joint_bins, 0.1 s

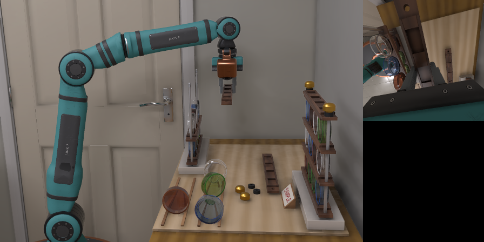R joints -25 5 78 0 97 103, 634 271 258, 0 0 -100, 98 22 0, 35. Camera 1047 -1423 560, -32 92 -23, 95 33 -3

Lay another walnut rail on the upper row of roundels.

126 123 126 128 135 130 2
